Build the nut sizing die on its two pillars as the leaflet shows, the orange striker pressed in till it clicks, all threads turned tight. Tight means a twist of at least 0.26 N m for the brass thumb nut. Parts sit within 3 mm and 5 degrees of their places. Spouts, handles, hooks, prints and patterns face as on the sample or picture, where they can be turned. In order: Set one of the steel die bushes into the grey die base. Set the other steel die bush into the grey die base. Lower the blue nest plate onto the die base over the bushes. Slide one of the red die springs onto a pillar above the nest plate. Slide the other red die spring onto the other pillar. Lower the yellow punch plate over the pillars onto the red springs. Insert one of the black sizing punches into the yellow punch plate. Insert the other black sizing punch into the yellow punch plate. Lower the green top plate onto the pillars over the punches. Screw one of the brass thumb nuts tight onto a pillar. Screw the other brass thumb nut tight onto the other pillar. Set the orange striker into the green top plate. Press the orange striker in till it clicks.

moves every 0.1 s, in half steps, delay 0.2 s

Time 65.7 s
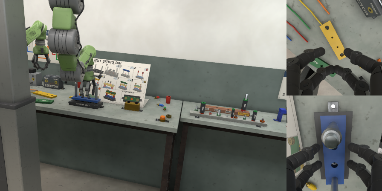C517 R424602580500600500478500402050t518467646i518533646m482533646r482467646e424553504 L337576615501600500581499558033t518524646i518476646m482494646r482506646e330532540

R511410506 L375498484501490503500
R508438502 L384500484499490502500
R504468500 L407500487499492502500
L437498491499494502500
L469498495
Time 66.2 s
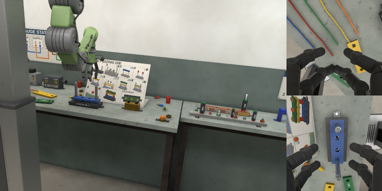C517 R427578582500600500478500402056t518464646i518536646m482536646r482464646e425542509 L304576611501600500576499565033t518524646i518476646m482494646r482506646e321531538

hold
hold
R502498496
hold
hold
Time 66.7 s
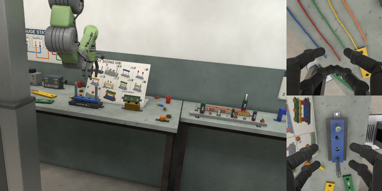C517 R427577582500600500478500402056t518464646i518536646m482536646r482464646e425540510 L295577610500600500574500567033t518524646i518476646m482494646r482506646e318531539

hold
hold
hold
L504498497
hold
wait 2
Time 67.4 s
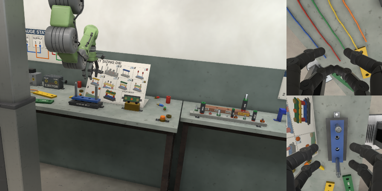C517 R427576582500600500478500402056t518464646i518536646m482536646r482464646e425540510 L296577610500600500574500567033t518524646i518476646m482494646r482506646e318531539

B501497500
B503489500
B506478500
B510466500
B513455500
B515446500
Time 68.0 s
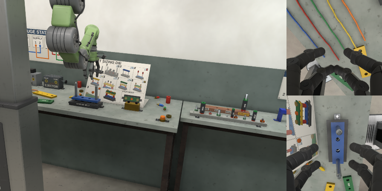C517 R430576582501600500478500402056t518464646i518536646m482536646r482464646e429540510 L299577611501600500574500567033t518524646i518476646m482494646r482506646e323531539

B517440500
B518437500
B518436500
L495500497 B517437500
B517440500
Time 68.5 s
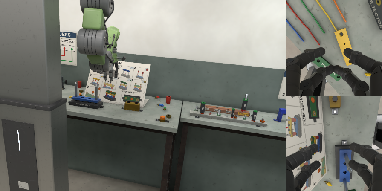C517 R461576584500600500478500402056t518464646i518536646m482536646r482464646e458540512 L330576612500600500574500567033t518524646i518476646m482494646r482506646e352531541

B515446499
B513454499
B510464500
B507474500
B504487500
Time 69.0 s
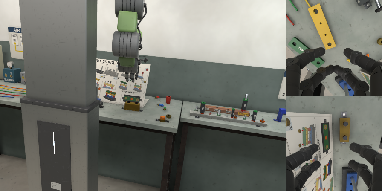C517 R492577585499600500478500403056t518464646i518536646m482536646r482464646e489540513 L361576614500600500574500567033t518524646i518476646m482494646r482506646e382531542

hold
hold
hold
hold
hold
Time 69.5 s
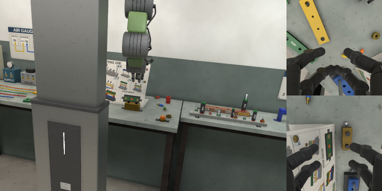C517 R498576586500600500478500402056t518464646i518536646m482536646r482464646e496540514 L367576614500600500574500567033t518524646i518476646m482494646r482506646e390531543

hold
hold
hold
hold
R514492496t500503500i500497500m500497500r500503500
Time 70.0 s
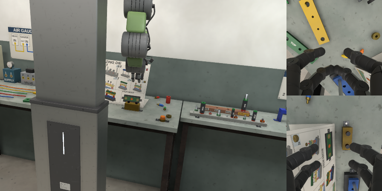C517 R499576586500600500478500403056t518464646i518536646m482536646r482464646e496540514 L367576614500600500574500567033t518524646i518476646m482494646r482506646e390531543

R534490491t500505500i500495500m500495500r500505500e507482495 Le499502502
R566498487
R591512482t500504500i500495500m500495500r500505500
R607526482500502500500t500501500i500499500m500499500r500501500
R611532487t500505500i500493499m500493499r500507499
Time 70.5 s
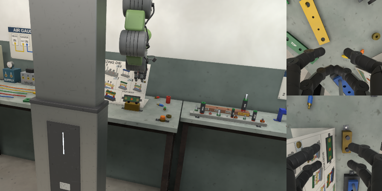C517 R505575585500600500478500402048t518468646i518532646m482532646r482468646e497538512 L367576614500600500574500567033t518524646i518476646m482494646r482506646e390531543

R609536503t500501500i500498500m500498500r500502500
R604540526501502498500t500504499i500493499m500493499r500507499
R589542554t500511497i500484496m500484496r500516496
R572540579501502498500t500500501i500501501m500501501r500499501
R550538597m500505501r500495501
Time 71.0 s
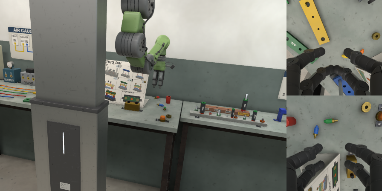C517 R533584585499600500477499403039t518472646i518527646m482527646r482473646e505541516 L367576614500600500574500567033t518524646i518476646m482494646r482506646e390531543

R535536605501502498500t500494502
R525538602504502497500
R521540593504502497500e528458580 Le499502502
R514540564
R505532537
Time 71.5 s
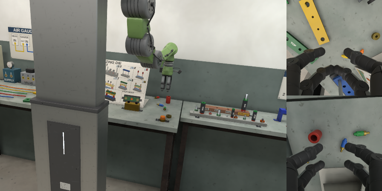C517 R547595609499600498475498403039t518472647i518527647m482527646r482473646e516537539 L367576614500600500574500567033t518524646i518476646m482494646r482506646e390531543

R500520513
hold
R498498499
hold
hold
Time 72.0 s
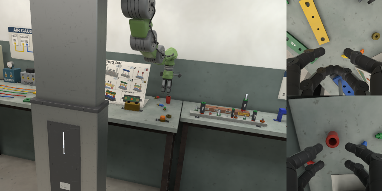C517 R549602618500600499475499403040t518472647i518528647m482528646r482472646e519532548 L367576614500600500574500567033t518524646i518476646m482494646r482506646e390531542

hold
hold
R500498500
hold
hold
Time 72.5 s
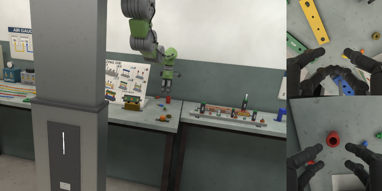C517 R549602618500600500475500403040t518472647i518528647m482528646r482472646e518532548 L367576614500600500574500567033t518524646i518476646m482494646r482506646e390531543

hold
R501512498e502514501
R504526497
R502536496
R503530499
R499530497
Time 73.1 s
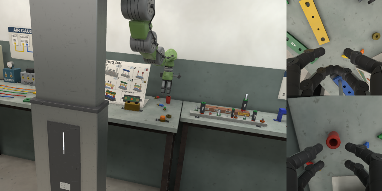C517 R549605618500600499475499403040t518472647i518528647m482528646r482472646e519534548 L367577614500600500574500567033t518524646i518476646m482494646r482506646e390532543

R499520497
hold
R499502497
hold
hold
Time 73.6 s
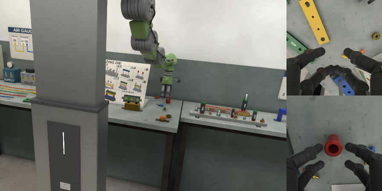C517 R549612618500600499475499403040t518472647i518528647m482528646r482472646e519534549 L367576614500600500574500567033t518524646i518476646m482494646r482506646e390532543

Rt500503500i500497500m500498500r500502500
R501498498t500509500i500491500m500492500r500508500
Rt500512500i500488500m500488500r500511500
R501498498t500505500i500494500m500489500r500511500
R501498498t500500499i500499499m500495500r500505500
Rt500503499i500496499r500501500
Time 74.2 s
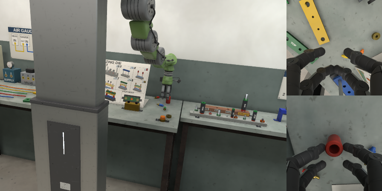C517 R549612619500600500475500403027t518479647i518522647m482522646r482478646e519534549 L367576614500600500574500567033t518524646i518476646m482494646r482506646e390532543

Rt500509498i500489497m500495498r500505498
Rt500513496i500483494m500489495r500511495
Rt500515495i500479493m500485494r500514494
Rt500514495m500489496
hold
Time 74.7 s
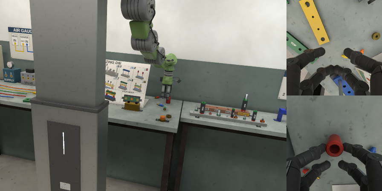C517 R549612619500600500475500403025t518480647i518522647m482513645r482487645e519534549 L367576614500600500574500567033t518524646i518476646m482494646r482506646e390532543

Rr500504499
hold
R499496497
R497488494
R492478489
R480466469
